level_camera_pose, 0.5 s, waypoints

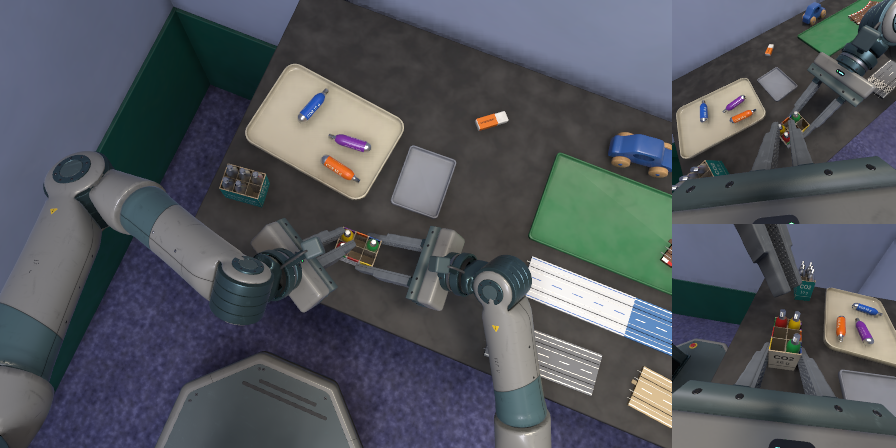R 62 1013 168, -74 61 28, 35 0 94, 49. L 11 914 172, 50 77 39, 61 0 -79, 17. Camera 1050, 0 98 21, 100 0 0
R516753292426561528535500594049 L503728293550577539561500421017

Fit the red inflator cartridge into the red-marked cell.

R516753292426561528535500594044 L502739292
